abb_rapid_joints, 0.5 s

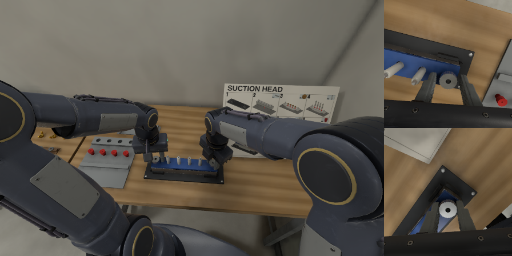R joints -54 45 -16 94 -4 56 74, 390 77 63, 0 0 -100, -51 -86 0, 28. L joints 9 5 1 124 -25 51 -146, 330 283 65, 1 -1 -100, -43 90 -1, 40. Torso joints 446. Base. Camera 46 29 632, 63 24 -74, 36 -93 0
T_ROB_R: MoveAbsJ [-53.6,45.0,-16.3,93.5,-4.2,56.0,74.3], vmax, fine, tool0;
T_ROB_R: g_MoveTo 28.4;
T_ROB_L: MoveAbsJ [9.3,4.6,1.3,124.5,-25.3,50.5,-146.3], vmax, fine, tool0;
T_ROB_L: g_MoveTo 40.4;
Set_torso [445.7];
Set_base [0.0,0.0,0.0];

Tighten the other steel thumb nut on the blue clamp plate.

T_ROB_R: MoveAbsJ [-56.5,45.7,-20.7,93.5,-0.5,56.0,88.4], vmax, fine, tool0;
T_ROB_R: g_MoveTo 18.0;
